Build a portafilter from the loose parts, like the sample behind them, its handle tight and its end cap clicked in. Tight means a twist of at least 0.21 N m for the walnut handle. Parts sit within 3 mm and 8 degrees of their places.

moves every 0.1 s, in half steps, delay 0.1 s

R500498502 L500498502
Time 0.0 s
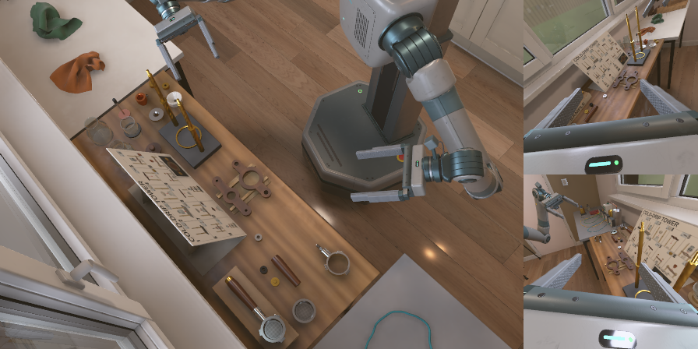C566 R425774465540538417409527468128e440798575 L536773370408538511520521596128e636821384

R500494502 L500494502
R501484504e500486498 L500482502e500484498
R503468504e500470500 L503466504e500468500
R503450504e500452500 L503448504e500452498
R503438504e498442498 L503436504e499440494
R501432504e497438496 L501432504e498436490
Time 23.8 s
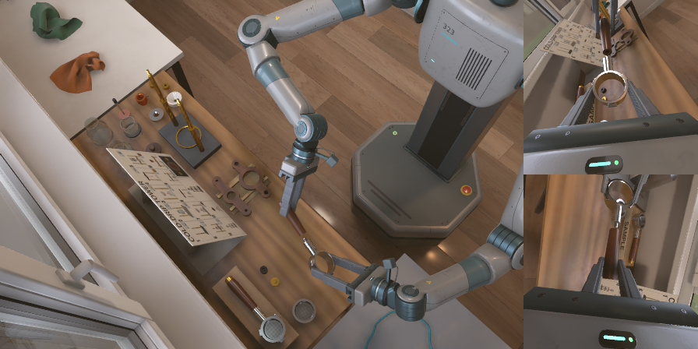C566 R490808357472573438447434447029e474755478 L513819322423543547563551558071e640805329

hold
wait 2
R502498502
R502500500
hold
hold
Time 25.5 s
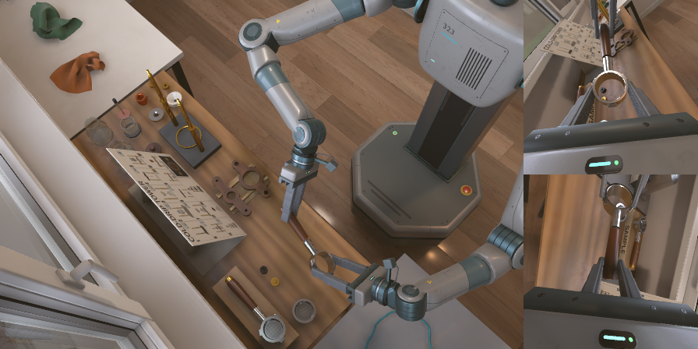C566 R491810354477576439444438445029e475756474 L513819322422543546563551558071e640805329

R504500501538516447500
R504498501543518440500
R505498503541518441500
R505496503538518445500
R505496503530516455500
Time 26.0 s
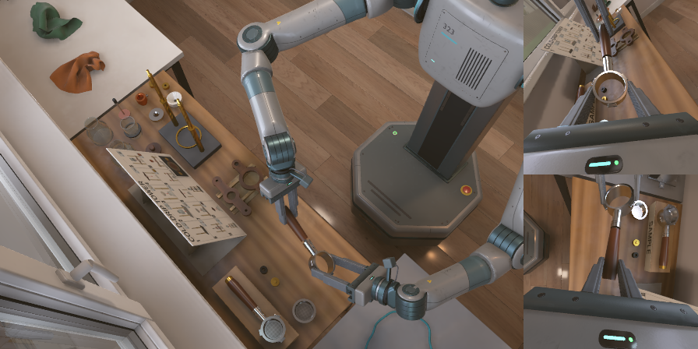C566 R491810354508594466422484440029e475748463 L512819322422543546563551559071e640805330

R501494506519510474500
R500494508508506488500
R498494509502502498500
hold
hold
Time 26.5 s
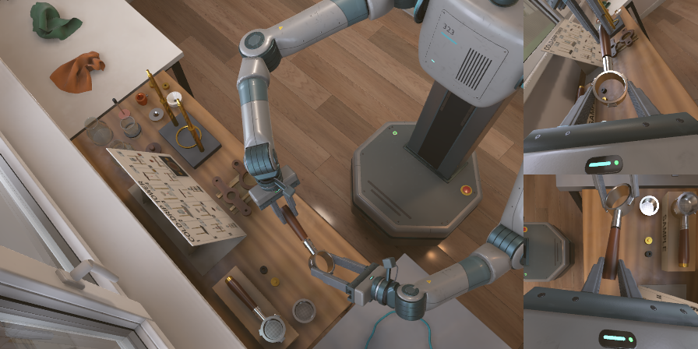C566 R491810355522595476417504444029e477747457 L512819323422543546563551559071e640805330

hold
R500498500500500500515
R502500498498500498500
R503500495486502491500
R507504494472502481500
R509504492453502471500 L500496502502500502500
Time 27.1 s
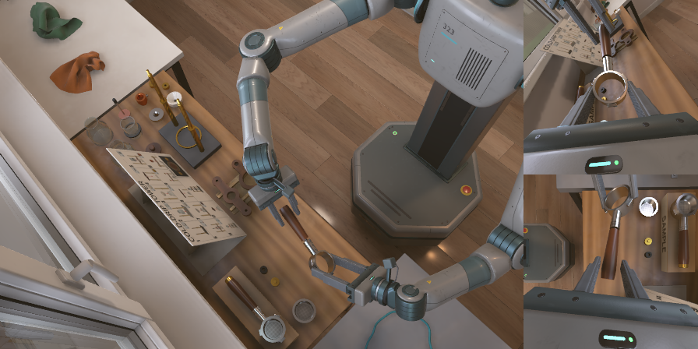C566 R491810354523594474417505444044e477748457 L513819322423543547563551558071e640805329

R511502492442500465500
R509500492430498466500
R508498490422494469500
R507498493416488481500
R503496493413482494500
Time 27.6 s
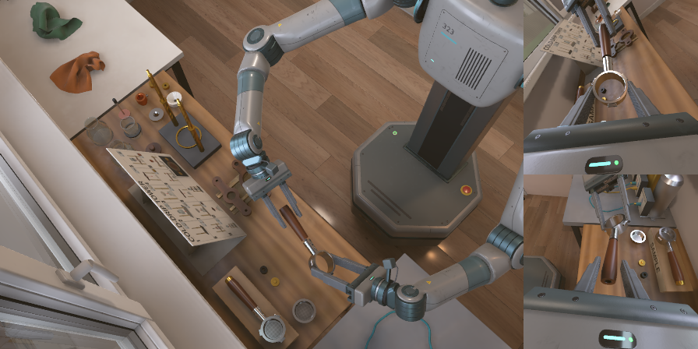C566 R493811352543567439419499442044e478767477 L512819322423543547563551558071e640805329

R504496497414476510500
R502494498415470526500
R504494499418464548500
R504496499418464578500
R504498501419466601500
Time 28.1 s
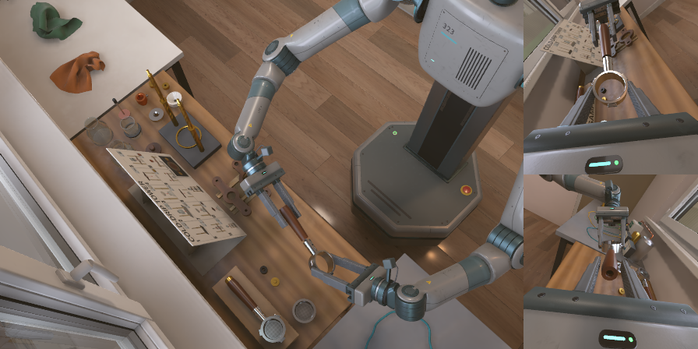C566 R493810351554526420434455440044e491790483 L513819322423543547563551558071e640805329

R504498501419468611500
R504496501434472593500
R502498502459484558500
R502498500483492526477
R500498502495498507500 L502496502
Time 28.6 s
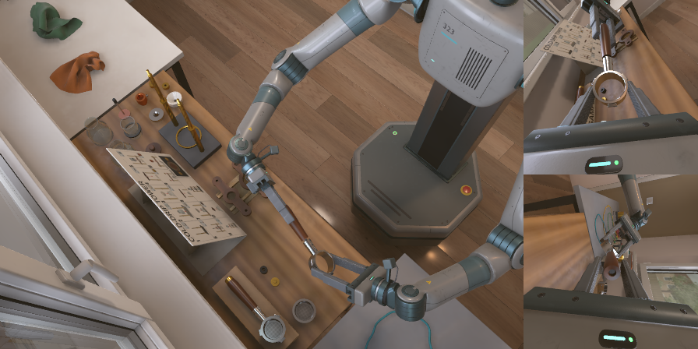C566 R494810351556522420496404471044e497797480 L513819322423543547563551558071e640805329

hold
R502498502
R502498502512506481500
R502498502540516445500
R502498502563526411500
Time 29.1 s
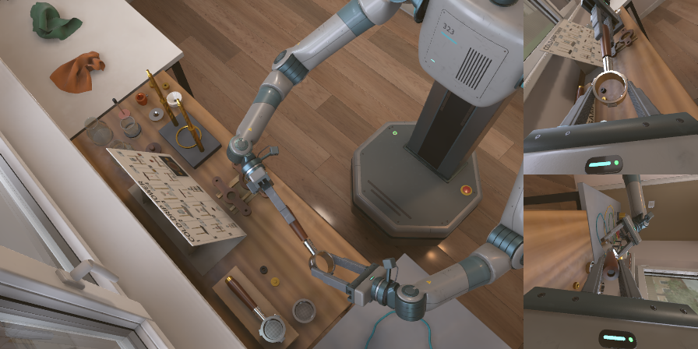C566 R494810351556522420497404472030e497797480 L513819322423543547563551558071e640805329

R502498502577530390500
R502498502582532385500e475470505
R502498502584532383500
R502496502586532382500
R502498502584532381500
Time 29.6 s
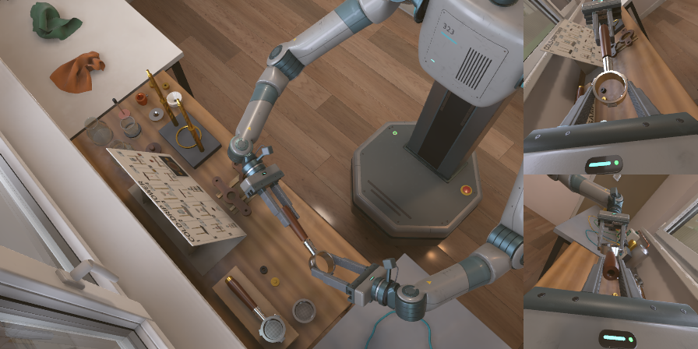C566 R494810351556522420430460441030e492792482 L513819322422542547563551559071e640805329

R502498502584530383500
R502498502584530383500
R502496502584530383500
R502496502584532381500e474460495
R502496502584532381500 L503496504500504502500
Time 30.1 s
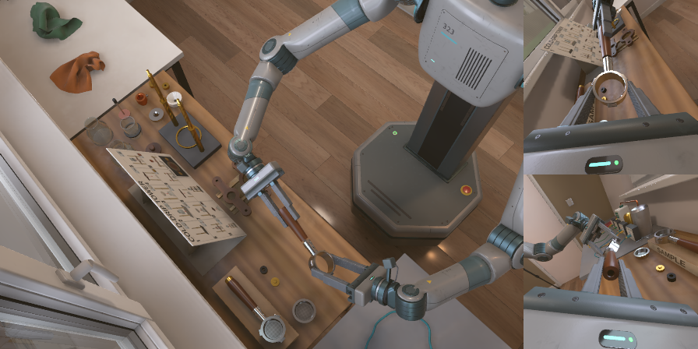C566 R494810350556522420434570473029e486784484 L512819322422543546563551559071e640805329

R500496502584532381500
R500498502584532383500
R500498502584532383500
R502498502584532383500
R502498502584532383500
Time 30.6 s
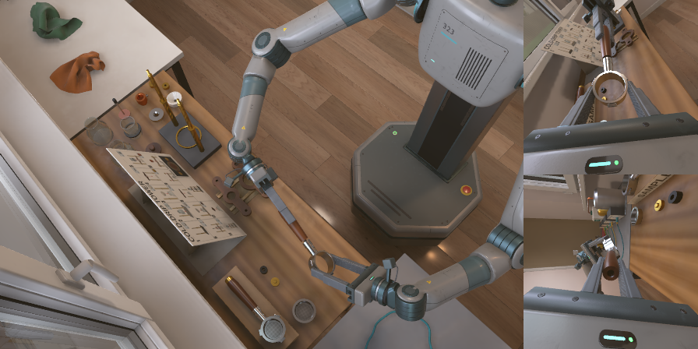C566 R494810351556522420507595531030e482777484 L512819322422543546563551559071e640805330

R502498502584530383500
R502498502584530383500
R502498502586530382500
R502498502586530382500
R502498502584530383500
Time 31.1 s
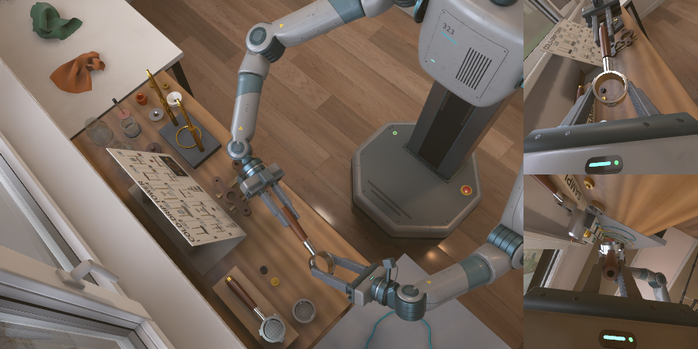C566 R494810350556521420577521560030e478768482 L513819322423543547563551558071e640805329

R502498502584530383500
R502496502584532383500
R502496502584532383500e486452472
R502496502584532381500
R502498502584532381500
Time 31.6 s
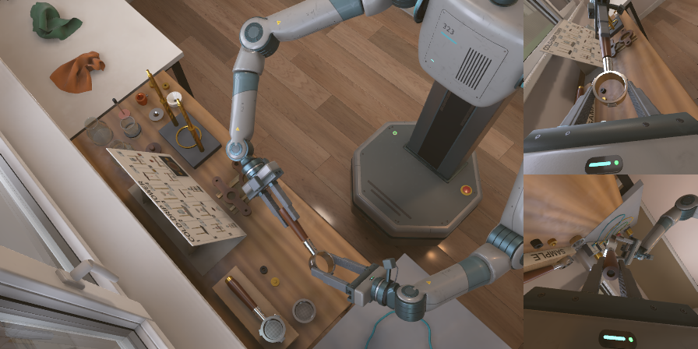C566 R494810350556522420561424522030e475758480 L513819322423543547564551558071e639805329

R502498502577528390500
R502498502563524411500
R502496502551518428500
R502496502543516440500e497472476
R502498502537514450500e497462468
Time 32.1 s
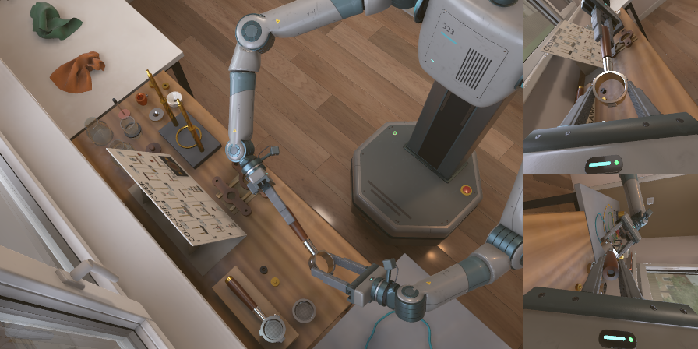C566 R494810350556522420489406467030e473750475 L513819322423542548564551558071e639805329

R502498502522508469500
L502496500498498500500
hold
hold
hold
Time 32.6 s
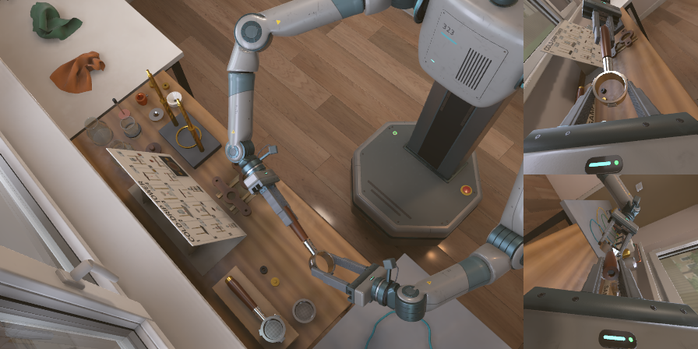C566 R494810350556521420466418454030e473745472 L513819322423542547563551558071e640805329

R502496502474490540512
R502496502445478579500
R502498502423470610500e506536517
R503500504418468617500
R500498502416468617500
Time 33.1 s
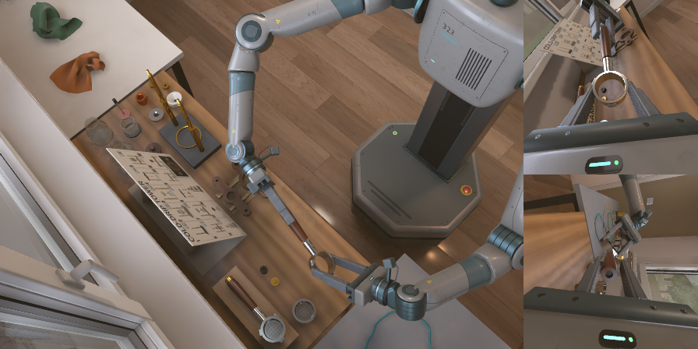C566 R494810350556521420503403476042e473749474 L513819322422543546563551558071e640805329

R500498502416468619500 L502496502502500502500
R502498502415468620500
R502498502415468620500
R502498502416466617500
R500498502416468617500
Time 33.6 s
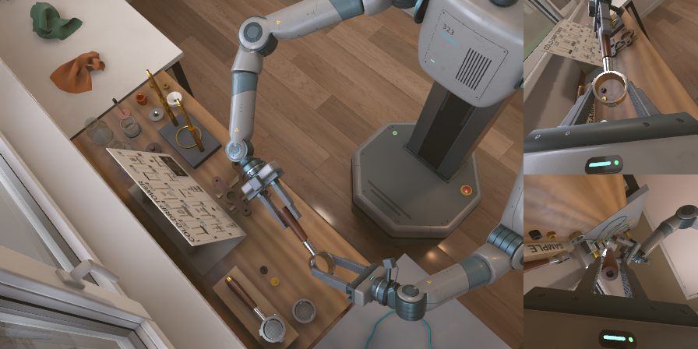C566 R494810350556521420576448540042e475758479 L513819322422543546563551558071e640805329

R500498502416468617500
R502498502414468618500
R502496502415468620500
R502498502415468620500e517538503
R502496502416468617500
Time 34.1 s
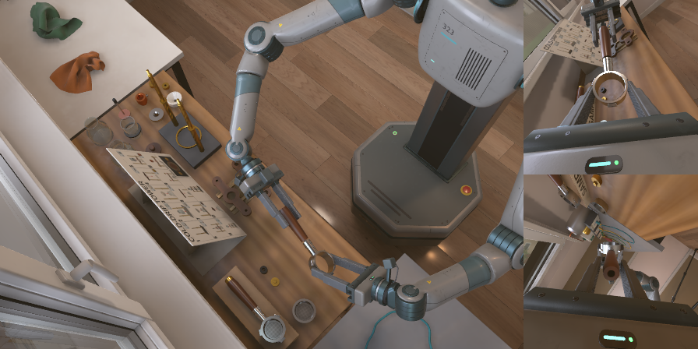C566 R494810350557522421562552559042e478768482 L513819322422543546563551558071e640805329

R502498502416468617500
R502498502416468617500
R502498502414468618500
R502496500414468618500
R502498500414468618500
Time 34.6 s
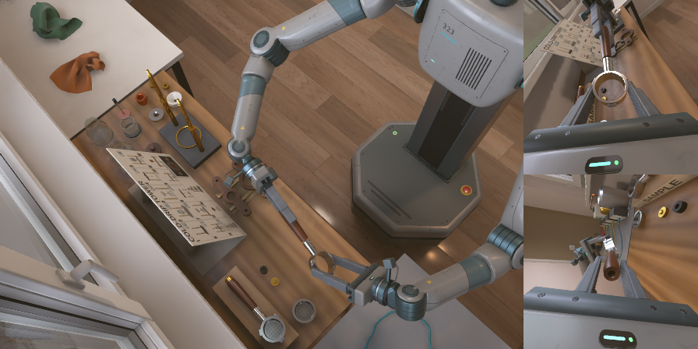C566 R494810351557522421479597512042e482776483 L513819322422543546563551558071e640805329

R502498502416468619500
R502498502416468619500
R502498502416468619500
R502498502414466618500e522532487
R502496502414466618500
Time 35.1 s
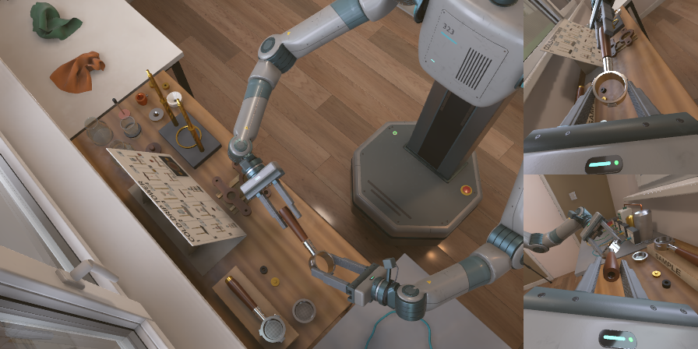C566 R494810350556523420418533452042e487785483 L513819322422543546563551558071e640805329

R502496500416466617500
R502498500416468619500
R502498502421470612500
R502498502443478579500
R500498502470488541479
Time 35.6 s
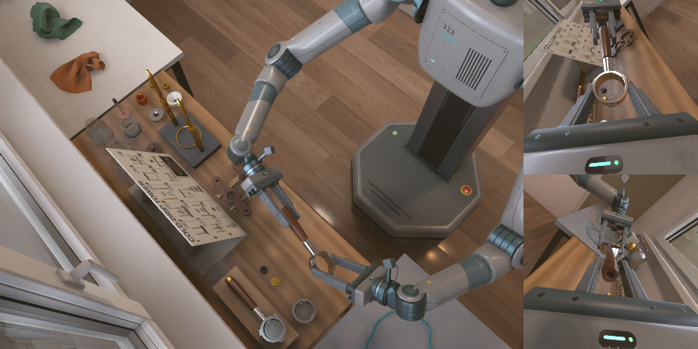C566 R494810350556522420450432446042e492792482 L513819322422543546563551558071e640805329

hold
hold
R502496502
R502496502505502493500
R502496502528512459500
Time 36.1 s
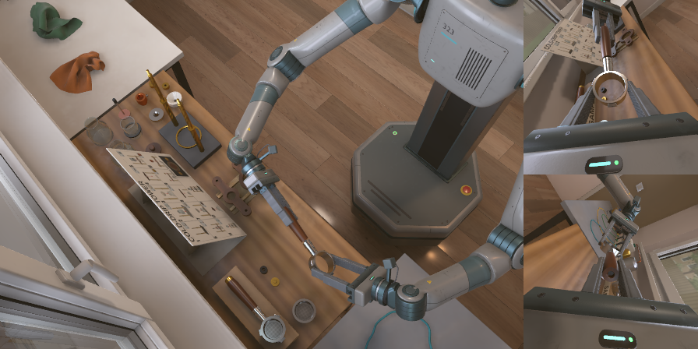C566 R494810350556522420466418454029e493793481 L513819322422543546563551559071e640805329

R502496502555522421500
R502496502574530395500 L500496502500502502500
R502496502582532385500
R502498502584532383500
R502498502584532381500e475462497 L503496504
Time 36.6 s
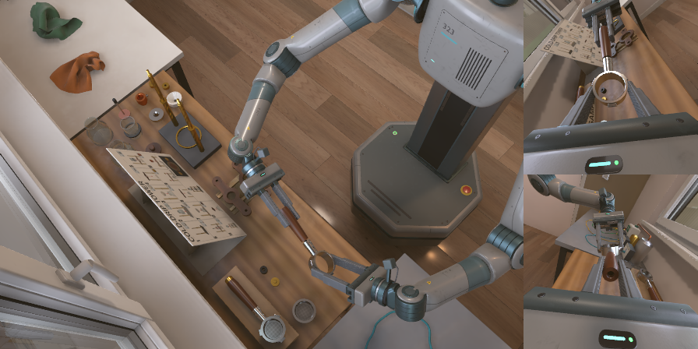C566 R494810350556522420422480440029e490790483 L512819322423542547563551558071e640805329

R502498502584532381500
R502498502584532381500
R504498501586530382500
R502498502584530383500
R502496502584530381500
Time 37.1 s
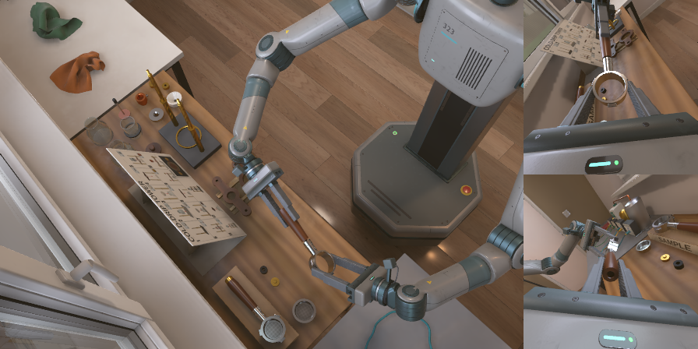C566 R494810350556522420440577479029e485782484 L513819322423542547563551558071e640805329

R504498501584532381500
R504496501585532380500
R504496501586532382500e477454486
R502496502586532382500
R502496502584532383500
